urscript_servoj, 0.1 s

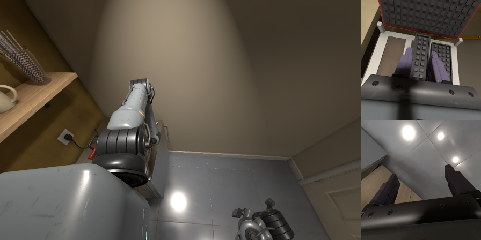R joints 23 -9 -43 85 35 -110 140, 461 42 172, 0 4 -100, 76 -64 -3, 94. L joints -4 85 -82 113 -66 -22 109, -175 491 115, -80 15 -58, 18 98 0, 35. Torso joints 599. Base. Head 83 50. Camera 169 77 878, 8 64 -76, 99 -12 0
servoj([0.4072, -0.1520, -0.7542, 1.4868, 0.6177, -1.9234, 2.4397]) # right
rq_move(0) # right
servoj([-0.0698, 1.4905, -1.4275, 1.9780, -1.1442, -0.3896, 1.9088]) # left
rq_move(160) # left
set_torso([0.599])
set_base([0.000, 0.000, 0.0000])
set_head([1.4509, 0.8654])

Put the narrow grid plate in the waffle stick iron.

servoj([-0.0808, 1.4557, -1.4356, 1.9516, -1.1296, -0.4017, 1.9113]) # left
rq_move(187) # left
set_base([0.000, 0.000, 0.0004])
